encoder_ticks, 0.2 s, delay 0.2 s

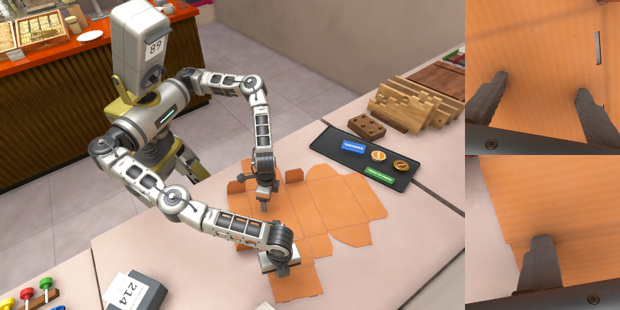R joints 80 11 -83 23 -99 83 -119, 625 -223 15, 0 -1 -100, 76 65 0, 0. L joints 96 4 -116 71 -76 68 -106, 490 -3 15, 1 0 -100, -20 98 0, 74. Torso joints 331. Base. Camera 717 -487 829, -41 56 -72, 87 48 -12
2963,2175,1108,2309,920,2997,693,0,3135,2097,729,2852,1186,2822,841,74,331,0,0,2048

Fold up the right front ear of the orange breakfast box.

2978,2187,1111,2342,927,3018,713,0,3139,2119,726,2864,1189,2821,856,67,330,0,0,2048
